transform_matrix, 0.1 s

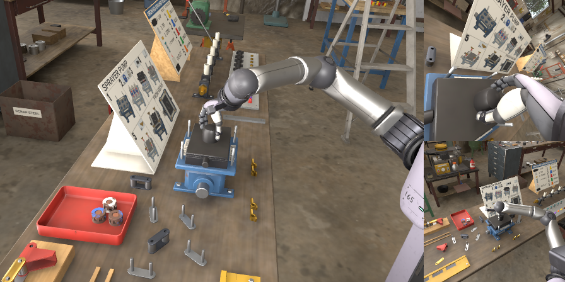R 568 -307 164, -1 0 -100, 33 -94 0, 55, tips 13 5 105, 20 73 105, 5 73 106, -8 34 55. Base. Camera 806 553 677, -23 -82 -52, -97 22 8
matrix: 0.942 0.334 -0.009 0.568 0.334 -0.943 -0.004 -0.307 -0.010 0.001 -1.000 0.164; gripper: 0.055; thumb: 0.013 0.005 0.105; index: 0.020 0.073 0.105; middle: 0.005 0.073 0.106; ring: -0.008 0.034 0.055
base: 0.000 0.000 0.000

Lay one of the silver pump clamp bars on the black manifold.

matrix: 0.924 0.383 -0.010 0.562 0.383 -0.924 -0.004 -0.316 -0.011 -0.001 -1.000 0.202; gripper: 0.033; thumb: 0.013 0.016 0.105; index: 0.020 0.062 0.105; middle: 0.005 0.062 0.105; ring: -0.009 0.034 0.055
